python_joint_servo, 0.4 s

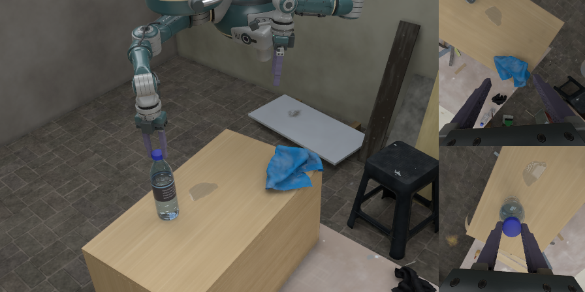R joints 87 59 -93 52 -87 84 -156, 381 -441 623, 0 0 -100, 51 86 0, 34. L joints 94 11 -76 102 -86 94 -17, 286 -33 733, 4 -16 -99, -95 31 -9, 80. Torso joints 1120. Camera 1634 -569 1549, -78 20 -59, 30 95 -8
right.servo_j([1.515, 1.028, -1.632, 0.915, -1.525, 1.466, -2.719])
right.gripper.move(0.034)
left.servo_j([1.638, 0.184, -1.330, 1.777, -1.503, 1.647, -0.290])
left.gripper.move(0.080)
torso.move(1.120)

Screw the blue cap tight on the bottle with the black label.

right.gripper.move(0.000)
